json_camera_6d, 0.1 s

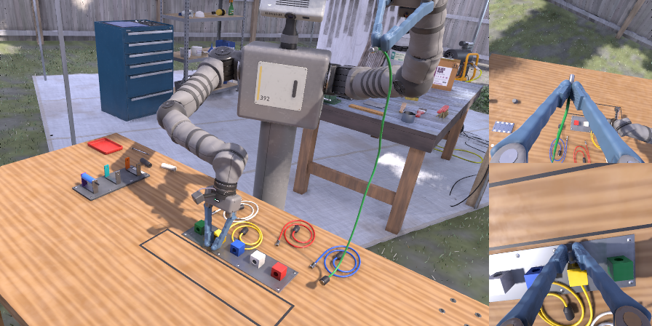R -90 229 1090, -21 94 27, -80 -33 51, 8. L 251 -224 698, -53 79 -31, -79 -33 51, 0. Camera 712, 9 -89 -44
{"right": {"position": [-0.090, 0.229, 1.090], "rotation": [-0.564, 0.111, -0.818, -0.798, -0.326, 0.506], "gripper": 0.008}, "left": {"position": [0.251, -0.224, 0.698], "rotation": [-0.305, -0.517, -0.800, -0.792, -0.329, 0.514], "gripper": 0.000}}

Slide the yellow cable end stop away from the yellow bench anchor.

{"right": {"position": [-0.100, 0.239, 1.063], "rotation": [-0.495, 0.072, -0.866, -0.838, -0.304, 0.454], "gripper": 0.000}, "left": {"position": [0.251, -0.224, 0.698], "rotation": [-0.305, -0.516, -0.800, -0.792, -0.329, 0.514], "gripper": 0.000}}
